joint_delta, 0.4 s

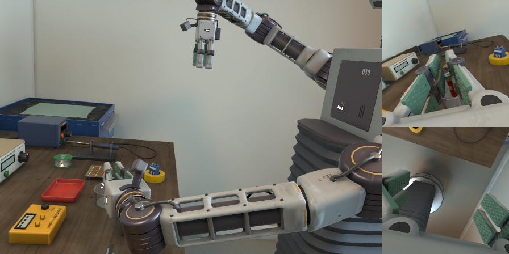R joints 124 40 -104 93 -64 97 -129, 562 -166 339, 0 0 -100, 0 -100 0, 112. L joints 58 32 -64 41 -15 64 -107, 789 200 89, 37 -93 2, -93 -37 0, 13. Torso joints 279. Camera 695 908 389, -11 -97 -23, -99 8 10

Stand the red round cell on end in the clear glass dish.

L497487502476499511490487
